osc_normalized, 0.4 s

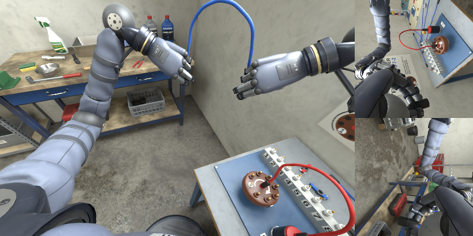R 480 -85 402, 54 38 -75, -60 80 -2, 10, tips 15 33 124, 23 58 125, 7 57 125, -10 43 56, -22 41 51. L 508 89 402, 58 -45 -68, 64 77 4, 9, tips 16 -34 124, 24 -58 125, 6 -58 126, -10 -43 56, -22 -42 51. Base. Camera 126 20 637, 65 16 -74, 24 -97 0

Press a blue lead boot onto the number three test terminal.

[-0.001, -0.009, -0.002, 0.000, 0.000, 0.000, 1.00, 0.000, 0.000, 0.000, 0.000, 0.000, 0.000, 0.000, 0.000, 0.000, 0.000, 0.000, 0.000, 0.000, 0.000, 0.000, 0.000, -0.005, 0.001, -0.002, 0.003, -0.013, 1.00, 0.000, 0.000, 0.000, 0.000, 0.000, 0.000, 0.000, 0.000, 0.000, 0.000, 0.000, 0.000, 0.000, 0.000, 0.000, -0.001, 0.000, -0.280]
